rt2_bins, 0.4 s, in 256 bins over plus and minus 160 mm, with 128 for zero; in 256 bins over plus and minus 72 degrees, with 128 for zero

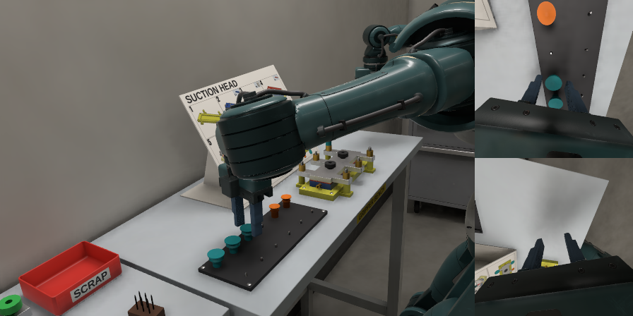R 357 -362 121, 0 1 -100, -91 -41 0, 41. L 384 283 41, 0 1 -100, -95 31 0, 45. Base. Camera -67 893 468, 57 -75 -35, -81 -58 -8

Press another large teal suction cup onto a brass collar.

0 128 128 128 128 128 128 159 128 128 123 128 128 128 150 128 128 128
